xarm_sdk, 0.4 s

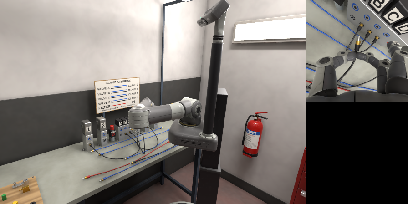R 488 -119 107, 40 -20 -89, -3 -98 20, 0, tips 0 -14 159, 30 93 177, 0 7 163, -30 98 175. Base. Camera -36 1106 720, 29 -92 -27, -95 -30 2
arm.set_servo_cartesian([487.8, -119.3, 107.5, 167.3, -23.6, 3.4])
arm.set_gripper_position(0)
arm.move_thumb(0.0, -13.6, 159.4)
arm.move_index(30.3, 93.4, 176.8)
arm.move_middle(0.0, 7.1, 162.5)
arm.move_ring(-30.3, 98.4, 175.4)
base.move(0.0, 0.0, 0.0)

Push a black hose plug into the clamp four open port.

arm.set_servo_cartesian([447.8, -217.7, 108.1, 165.9, -22.5, -6.4])
arm.move_thumb(0.0, -0.6, 150.4)
arm.move_index(30.3, 94.1, 176.5)
arm.move_middle(0.0, -14.9, 147.5)
arm.move_ring(-30.3, 98.4, 174.4)
